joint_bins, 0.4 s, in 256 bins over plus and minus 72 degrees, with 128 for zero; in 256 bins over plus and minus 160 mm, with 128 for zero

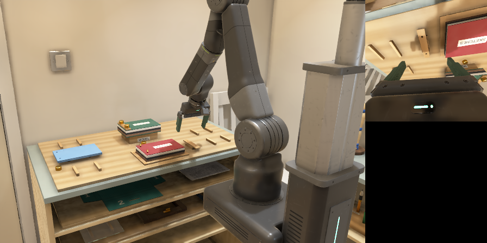R joints -4 30 111 -13 18 21, 519 -49 106, 37 -4 -93, 10 99 -1, 110. Torso joints 420. Base. Camera -579 654 550, 82 -49 -31, -51 -86 1

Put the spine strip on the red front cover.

129 129 130 124 123 123 255 128 128 128 128
